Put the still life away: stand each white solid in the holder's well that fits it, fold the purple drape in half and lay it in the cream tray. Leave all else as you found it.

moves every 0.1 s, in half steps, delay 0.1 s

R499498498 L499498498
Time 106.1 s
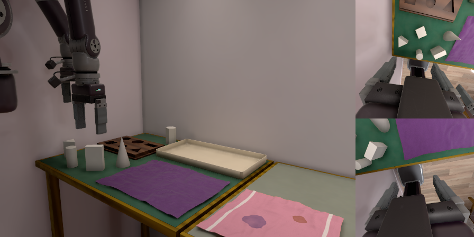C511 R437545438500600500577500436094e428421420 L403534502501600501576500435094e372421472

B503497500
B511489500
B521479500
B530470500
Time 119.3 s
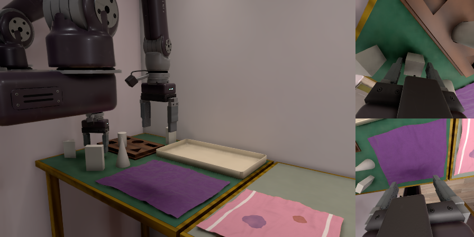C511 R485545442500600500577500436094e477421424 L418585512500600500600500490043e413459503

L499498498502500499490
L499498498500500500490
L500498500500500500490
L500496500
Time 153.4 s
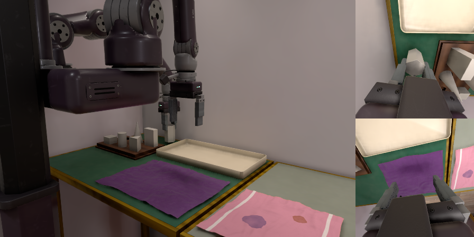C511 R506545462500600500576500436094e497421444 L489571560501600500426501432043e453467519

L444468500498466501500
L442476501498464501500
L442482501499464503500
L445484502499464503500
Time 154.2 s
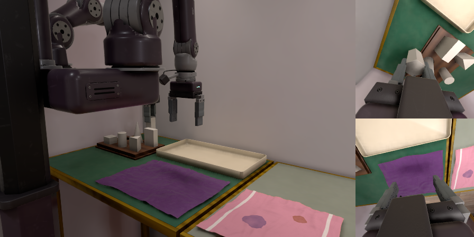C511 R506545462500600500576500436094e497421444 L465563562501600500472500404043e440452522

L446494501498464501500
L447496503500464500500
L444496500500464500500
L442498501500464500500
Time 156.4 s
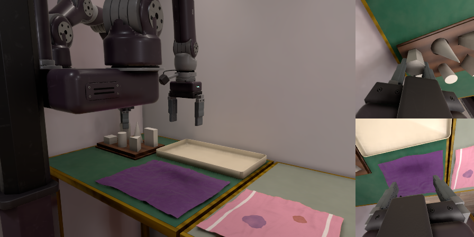C511 R506545462500600500576500436094e497421444 L437572564500600500533500406043e426456529

L501510497
L500506496
hold
hold
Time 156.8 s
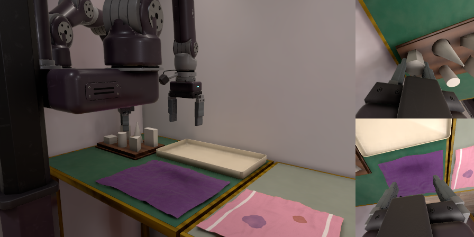C511 R506545462500600500576500436094e497421444 L437574564501600500533500406043e426457529

R501498497500500500460 L499500498500502500523
R501498497500500500460
R499498498500500500460 L499498498500500500500
R499500498500500500476
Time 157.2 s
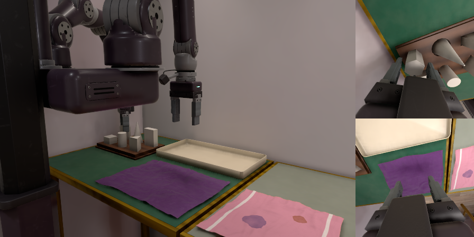C511 R506545462500600500576500436056e497421444 L437575564501600500532500405066e426457529

hold
hold
R501500493500502500500 L501488497
R502504487500506500500 L501472497
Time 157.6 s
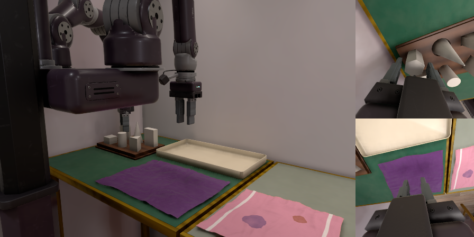C511 R506545462500600500576500435032e497421444 L437574563501600500532500405066e426457529

R504510482500510500500 L502466490500494500500
R504512478500514500500 L505466475500486500500
R505514475502518499500 L509472457500480500500
R506516472502522499500 L512478442500472500500
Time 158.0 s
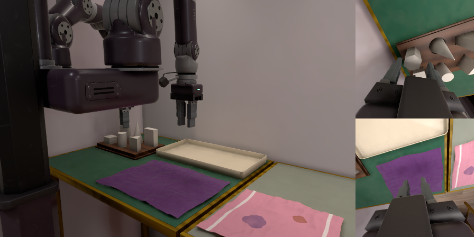C511 R507548458500600500570500429032e500423444 L438568560501600500539500408066e426449526

R506520469500524500500 L514484433500466500500
R506518469500526500500 L514490432498464501500
R507518471500528500500 L513494434498464501500
R506518472500528500500 L512494437500464500500
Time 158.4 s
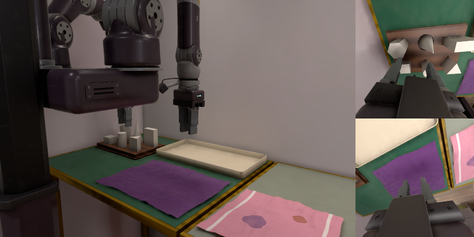C511 R508552452500600500556500417032e504426444 L441565546501600500561500421066e430443520

R504518473500526500500 L511496440500464500500
R505516475500526500500 L510498442498464501500
R504516478500526500500 L511500444498464501500
R504516478500526500500 L512500446500464500500
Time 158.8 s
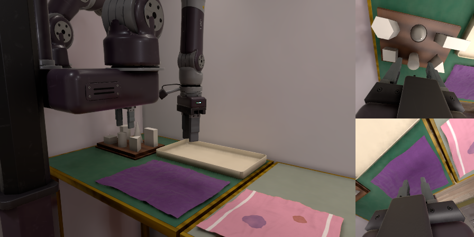C511 R509556447500600500537500407032e508430443 L443565534500600500580500440066e434440515

R504514478500526500500 L510500447500464500500
R504514478500526500500 L509500448500464500500
R504516478502526499500 L509502448500464500500
R502516478499526498500 L510502447499462498500
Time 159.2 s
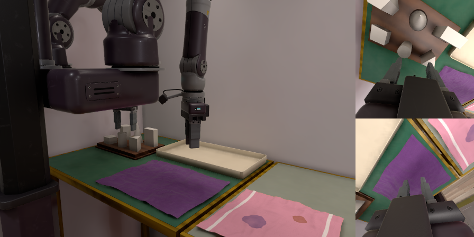C511 R510560443500600500521500402032e511433443 L446565524500600501592500461066e438440511

R502516478499526498500 L511504449500462500500
R502516478500526500500 L510504450498464501500
R503516480500526500500 L510504450498464501500
R505516479500526500500 L510504451500464500500
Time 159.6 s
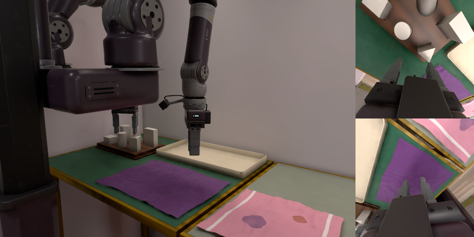C511 R511564438500600500498500400032e515438441 L448567511500600500600500492066e443440503

R504516478500526500500 L510504450499464498500
R502516478500526500500 L510506450499464498500
R503516480499526498500 L510506450500464500500
R503520480499526498500 L511508449500464500500
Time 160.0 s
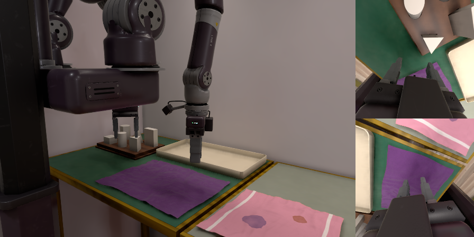C511 R512568433500600500478500402032e520442440 L451568500500600500598500520066e444442493

R503520480500524500500 L512510446500464500500
R503520480500524500500 L511512444499464498500
R503520480502526499500 L511514444499464498500
R502522478502526499500 L511516444499466498500
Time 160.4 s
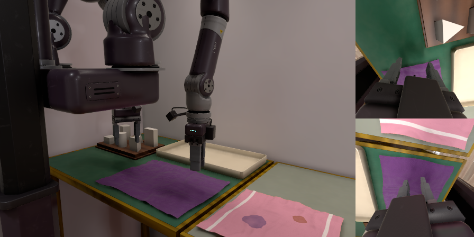C511 R514573429500600500460500408032e524448437 L453571488500600501589500546066e446445482

R501524481499524498500 L511520444500468500500
R503524485499520498500 L510522447500470500500
R501524486500518500500 L510526454497472499500
R500522487500518500500 L508530460499476498500
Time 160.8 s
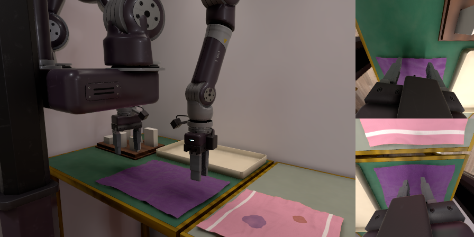C511 R514578425500600500445500417032e528454434 L456576476500600501575500566066e448450473

R498520492500514500500 L505530470499480498500
R500516496500510500500 L502528483499484498500
R498510496500508500500 L500522491
L500510496499498498500
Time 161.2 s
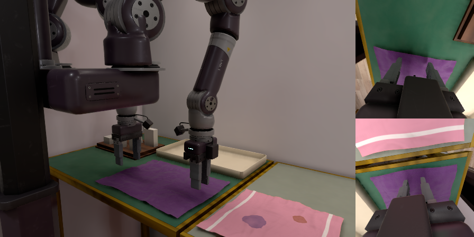C511 R515583424499600500437500423032e530459433 L457583471500600501565500576066e448457469

R498500501
hold
R497498499 L498498501500500500500
hold
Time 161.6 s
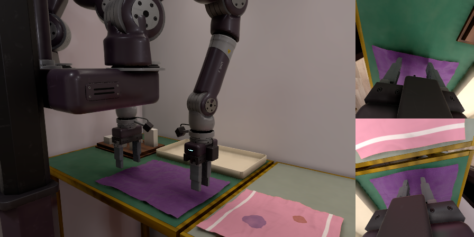C511 R515583424500600500436500423032e530459433 L457583471501600500564499577066e448457469

hold
hold
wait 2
R496498500
L496500500
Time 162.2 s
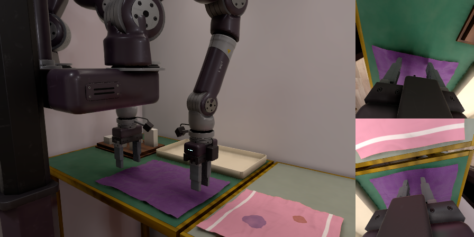C511 R515583424500600500436500423032e530459433 L457583471500600500564500577066e448457469

hold
hold
hold
R505510497499502498500 L505510502500502500466
R512522498499504498500 L512522505500504500500
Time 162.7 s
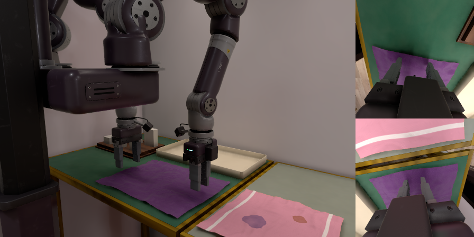C511 R515583424500600500436500423032e530460433 L457584471500600500564500577066e448458469

R511528499 L510528506
R506526499500502500500 L506526503500502500500
R502520499 L501520502
R499514498 L499514498
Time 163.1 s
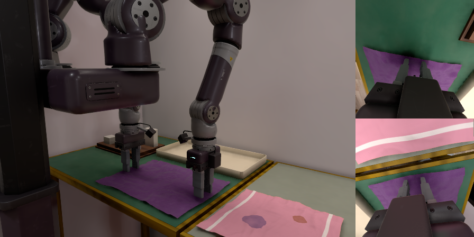C511 R517590423500600500434500425032e532465433 L459590472500600500566500575032e451464470

R497506499 L497508499
L497504499
R500502500
hold
